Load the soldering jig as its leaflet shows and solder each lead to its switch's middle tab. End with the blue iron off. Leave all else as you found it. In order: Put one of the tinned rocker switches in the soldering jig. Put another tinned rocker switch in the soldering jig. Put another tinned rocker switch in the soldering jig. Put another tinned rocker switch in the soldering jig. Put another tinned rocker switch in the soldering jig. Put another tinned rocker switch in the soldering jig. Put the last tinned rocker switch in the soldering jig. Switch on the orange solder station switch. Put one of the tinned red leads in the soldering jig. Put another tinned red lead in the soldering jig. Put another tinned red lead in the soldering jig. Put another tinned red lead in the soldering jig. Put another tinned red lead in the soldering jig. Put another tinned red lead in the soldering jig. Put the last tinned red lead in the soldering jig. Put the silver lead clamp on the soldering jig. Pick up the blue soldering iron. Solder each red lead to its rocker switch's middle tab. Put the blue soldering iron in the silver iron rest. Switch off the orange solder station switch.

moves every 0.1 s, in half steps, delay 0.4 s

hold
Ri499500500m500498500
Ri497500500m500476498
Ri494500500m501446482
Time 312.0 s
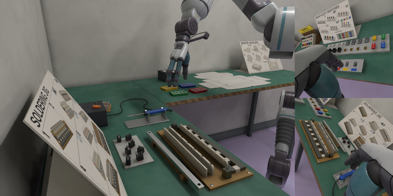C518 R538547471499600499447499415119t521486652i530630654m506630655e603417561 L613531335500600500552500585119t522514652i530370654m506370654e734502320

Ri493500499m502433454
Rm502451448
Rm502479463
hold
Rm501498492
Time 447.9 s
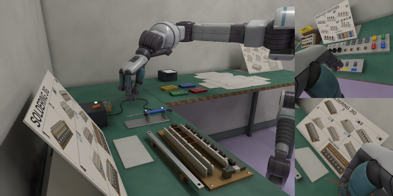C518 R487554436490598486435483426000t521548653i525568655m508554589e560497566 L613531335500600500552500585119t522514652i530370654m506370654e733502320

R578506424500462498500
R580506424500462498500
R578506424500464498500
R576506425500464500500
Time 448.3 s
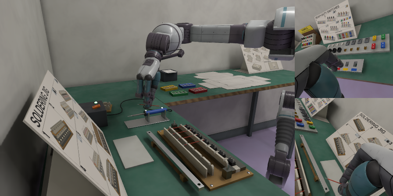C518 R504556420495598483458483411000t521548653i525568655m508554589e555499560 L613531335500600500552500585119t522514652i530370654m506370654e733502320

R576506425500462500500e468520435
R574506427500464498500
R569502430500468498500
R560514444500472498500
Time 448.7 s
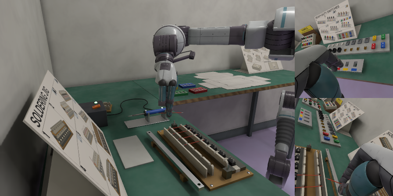C518 R520557403500599483483483403000t521548653i525568655m508554589e549503550 L613531335500600500552500585119t522514652i530370654m506370654e733502320

R543522460500480500500
R526536476500488500500
R510550490
R503554497498498498500
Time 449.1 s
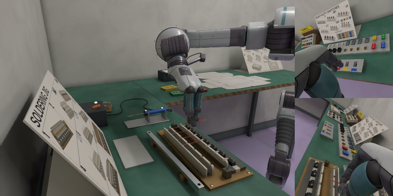C518 R537559386504599484511483402000t521548653i525568655m508554589e542508533 L613531335500600500552500585119t522514652i530370654m506370654e733502320

R500548500
R500532500500500500500
hold
R500502500
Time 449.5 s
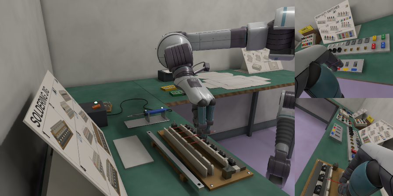C518 R541567383505599484516484403000t521548653i525568655m508554589e541511529 L613531335500600500552500585119t522514652i530370654m506370654e733502320

hold
hold
R498506500500498500500
R498512500498496500500
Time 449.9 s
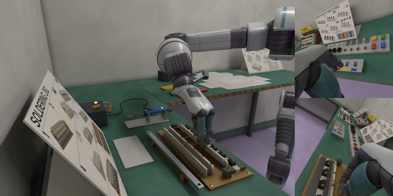C518 R541573383506599484517483403000t521548653i525568655m508554589e541513528 L613531335500600500552500585119t522514652i530370654m506370654e733502320

R500516500498496500500
R500516502500496500500e499498494
R500514502
R498510500
R500510498
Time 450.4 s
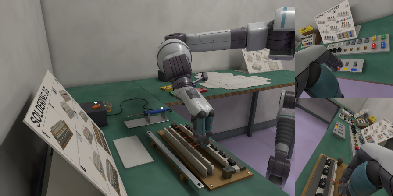C518 R540575383506598483519482403000t521548653i525568655m508554589e541513528 L613531335500600500552500585119t522514652i530370654m506370654e733502320

R499506496500502500500
R500504498
R500502500
hold
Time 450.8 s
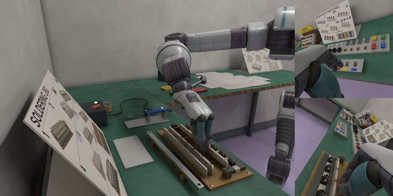C518 R540577383506598484520483404000t521548653i525568655m508554589e541513528 L613531335500600500552500585119t522514652i530370654m506370654e734502320

hold
Rt501501500m500500499
Ri500499500
Rt500499500i500501500m500500501
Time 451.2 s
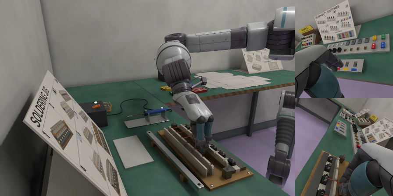C518 R540578383506598484519483403000t521548653i525568655m508554589e541513527 L613531335500600500552500585119t522514652i530370654m506370654e734502320

Rm500500501
Rt500499500i500501500
Rt500498500i500502500
Rt500497500i500503500
Rt500496500i499505500m500500501
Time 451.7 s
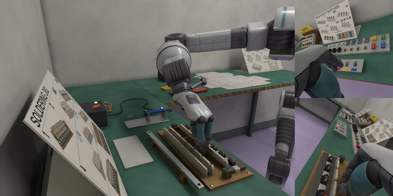C518 R540578383506598484519483403000t522548653i525568655m509554588e541513527 L613531335500600500552500585119t522514652i530370654m506370654e734502320

Rm500500502
Rt500497500m500500503
R500498500
R500482500
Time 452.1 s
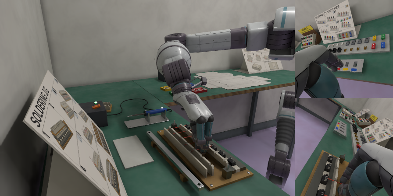C518 R540578383506598484519483403000t521546653i525570655m508554589e541513527 L613531335500600500552500585119t522514652i530370654m506370654e734502320

R500464500m500500501
R500440500
R495424503500502500500
R477428519500510500500
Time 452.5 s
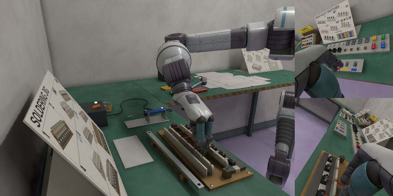C518 R540578383506598484519483403002t521542653i524574655m508554592e541513527 L613531335500600500552500585119t522514652i530370654m506370654e734502320

R457446538500518500500
R440468556500528500500
R429484568500534498500
R421492572500536498500
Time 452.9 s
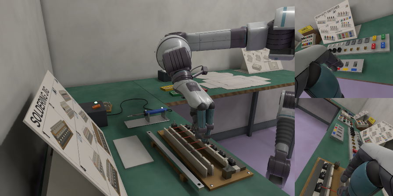C518 R540566383506598483518483403002t521542653i524574655m508554593e541511529 L613531335500600500552500585119t522514652i530370654m506370654e734502320

R419494572500536500500
R421496570500536502500
R423496572500536502500
R423494570500536500500
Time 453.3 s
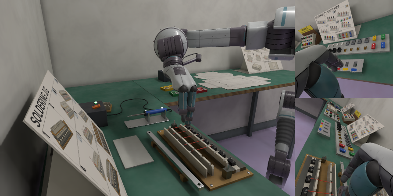C518 R528558394503598482500482402002t521542653i524574655m508554593e545506540 L613531335500600500552500585119t522514652i530370654m506370654e734502320

R421494572500536500500e524486544
R421496572500534502500e520492537
R421496570500536502500
R421494570500536500500
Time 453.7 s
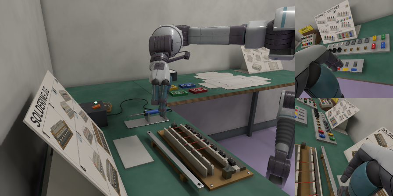C518 R509557412498598482470482406002t521542653i524574655m509554593e552500555 L613531335500600500552500585119t522514652i530370654m506370654e734502320

R423496572502536500500
R423494570502536502500
R421496570500536502500
R421496570500536502500
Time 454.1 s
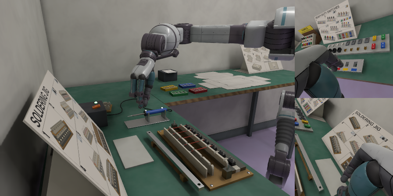C518 R492555427493598483447482417002t521542653i524574655m509554593e557498562 L613530335500600500552500585119t522514652i530370654m506370654e734502320

R421496570500536502500e506502509
R420496568502536502500
R418498567500536502500
R418504565500536500500
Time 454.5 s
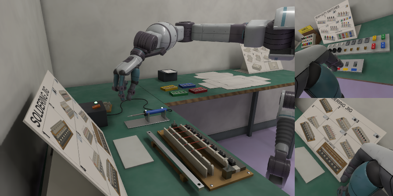C518 R477555441490598485429483432002t521542653i524574655m509554593e559496565 L613531335500600500552500585119t522514652i530370654m506370654e734502320

R415506563502534500500
R414510559502534502500
R412510558502534502500
R412510558502534502500
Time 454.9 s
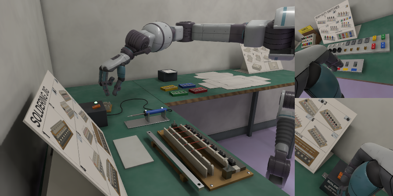C518 R460554456487598488414483453002t521542653i524574655m509554593e560497566 L613530335500600500552500585119t522514652i530370654m506370654e734502320

R412512556500534502500
R416514555500532502500
R419514552502530502500
R432522543502526502500
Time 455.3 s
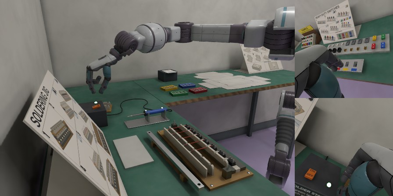C518 R442555470485599492404483476002t521542653i524574655m509554593e557498562 L613530335500600500552500585119t522514652i530370654m506370654e734502320

R449536531502520502500
R471552516502512502500
R487562507
R496558501
